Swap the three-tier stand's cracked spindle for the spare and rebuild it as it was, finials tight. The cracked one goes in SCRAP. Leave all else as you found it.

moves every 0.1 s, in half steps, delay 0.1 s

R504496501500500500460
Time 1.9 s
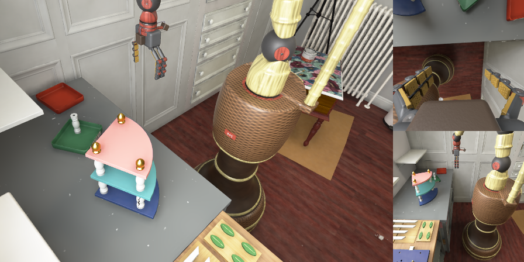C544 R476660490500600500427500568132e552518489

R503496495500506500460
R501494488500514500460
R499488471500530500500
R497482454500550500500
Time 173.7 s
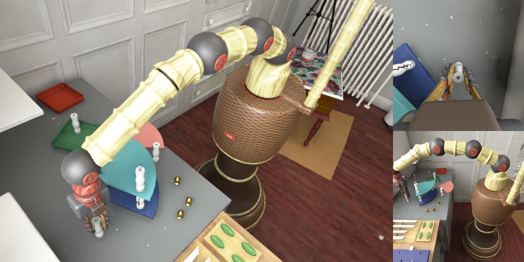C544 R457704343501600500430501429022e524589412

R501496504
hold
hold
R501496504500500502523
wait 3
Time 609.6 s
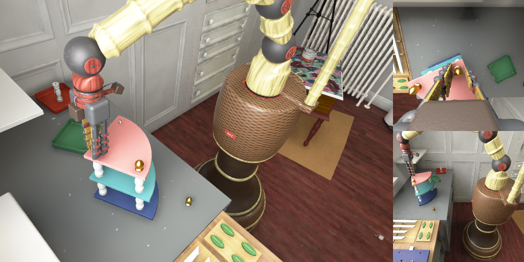C544 R453653376495600498418497557034e534544439

R502496500507384504500
R502496500505384503500
R501496502505384503500
R501496502505386503500
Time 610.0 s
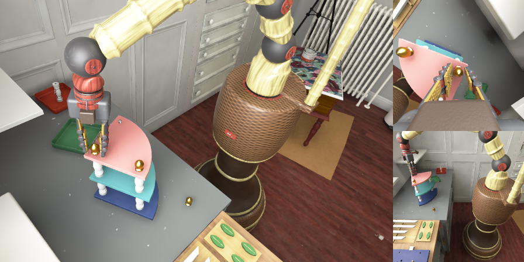C544 R453653376495600498402494480034e535544439

R501496502505386503500
R501496502506386501500
R501496502506394501500
R502496500505408503500
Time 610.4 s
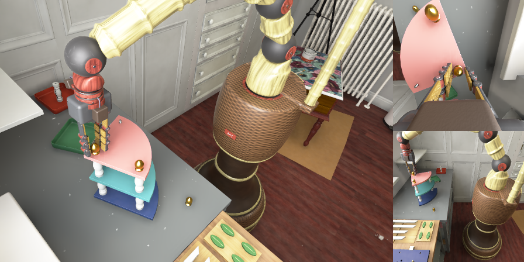C544 R453653376495600498446495416034e534544439

R502496500503432503500
R503496503501456502500
R501496502500480500500
R501496502500494500500
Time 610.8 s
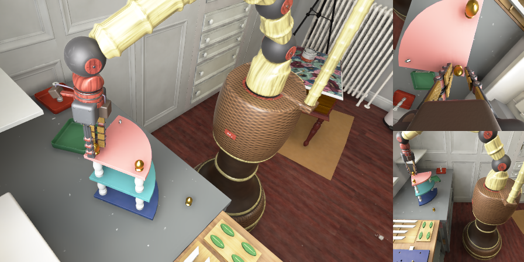C544 R453653376495600498493498400034e535544439

hold
hold
R502496500500500500489
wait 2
R501496502
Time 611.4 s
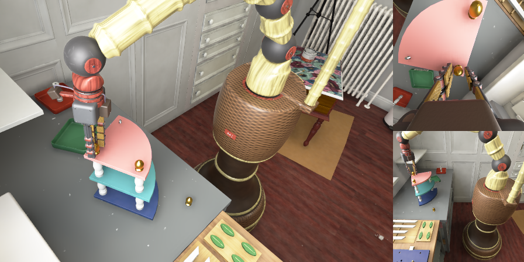C544 R453653376495600498496498400034e534544439

hold
R501496502500504500500
R501496502500516500500
R501496502498532500500
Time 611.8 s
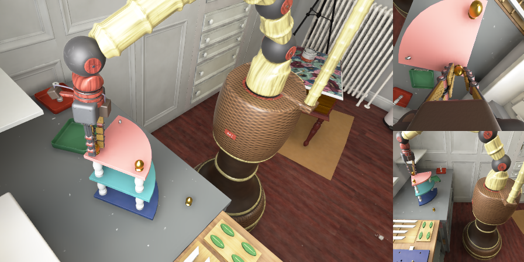C544 R453653376495600498495498400024e534544439

R501496502496560499500
R502496500494586499500
R502496500494604499500
R502496500494610499500
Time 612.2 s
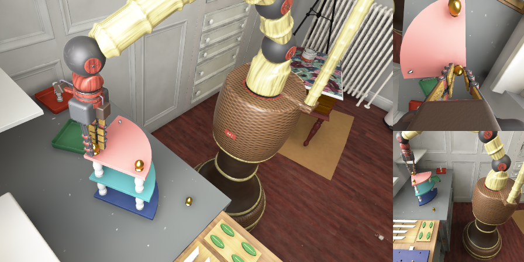C544 R453653376495600498459496409024e534544439

R500496500494614499500
R500496500492614498500
R500496500492614498500
R500496500492612498500
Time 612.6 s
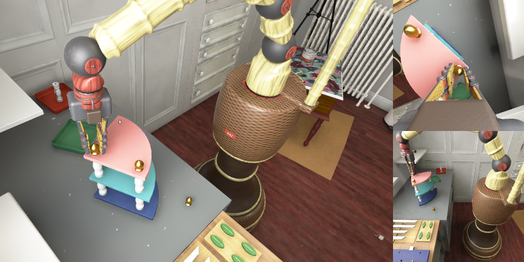C544 R453653376494600499407494464024e534545438

R500496500492612498500
R500496500492614498500
R500496502495614497500
R500496502495614497500
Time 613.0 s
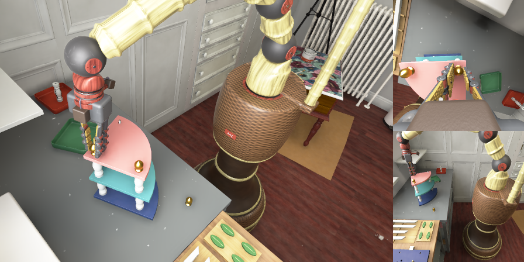C544 R453653376495600498408496540024e535544439

R500496502494612499500
R500496502494612499500
R500496502494614499500
R500496502492614498500
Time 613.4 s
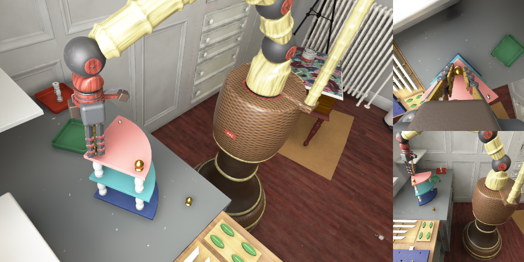C544 R453653376495600499463499593024e534545438

R500496502492614498500
R501498502492612498500
R502498500494612499500
R502498500494614499500
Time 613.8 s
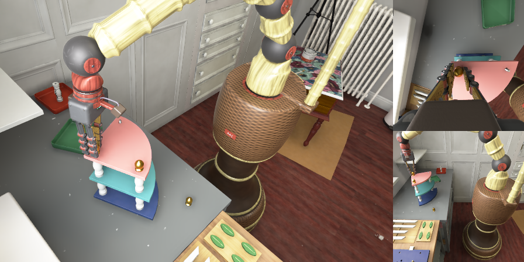C544 R453653376495600498539504592024e534545439

R502498499494614499500
R502498500492612498500
R502498500492602498500
R500496502494588499500
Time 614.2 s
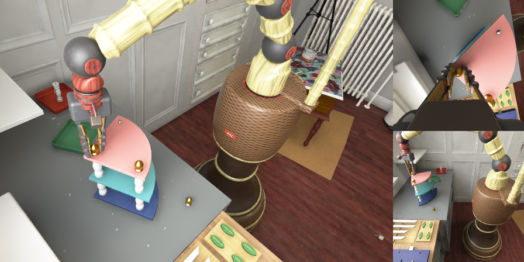C544 R453653376495600499593505538025e534545438

R500496502496564499500
R500496502498542500500
R500496502498520500500
hold
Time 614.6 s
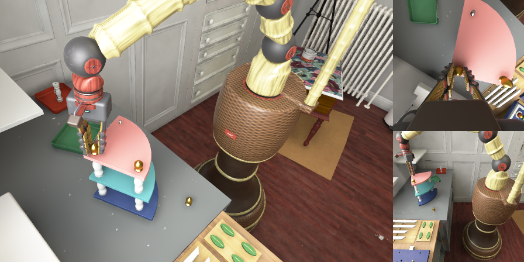C544 R453653376495600498600505493024e534545438

hold
R500496502500500502500
hold
hold
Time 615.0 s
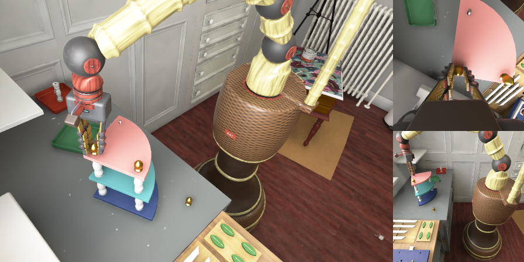C544 R453653376495600498599505487024e534545438

hold
R500496502500498500490
R500496502500498500490
R500496502500498500490
hold
